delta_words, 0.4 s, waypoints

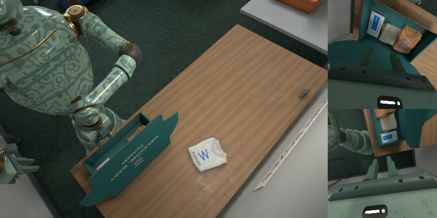R -523 704 185, 23 94 24, 71 0 -71, 25. L -324 832 318, 2 99 -17, 58 12 81, 47. Base. Camera 1128, -8 87 48, 100 9 0

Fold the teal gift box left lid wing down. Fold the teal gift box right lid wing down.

R right 15 down 10 near 11 tipaway 0 L right 47 up 14 away 50 tipaway 2 ccw 22 tipleft 4 close 3 B500500500
